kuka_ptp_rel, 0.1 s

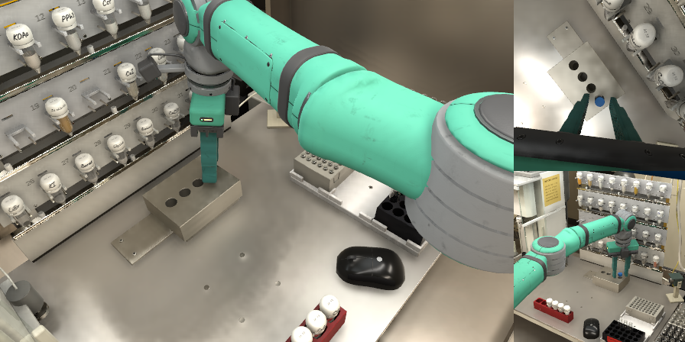R joints -16 93 96 31 -90 -86 -60, 899 41 73, 10 10 -99, 71 -71 0, 42. Camera 465 330 561, 52 -48 -71, -72 -69 -7

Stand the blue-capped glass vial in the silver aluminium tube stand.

PTP_REL {A1 -0.66, A2 0.71, A3 -0.43, A4 1.44, A5 0.04, A6 -0.74, A7 -0.72}
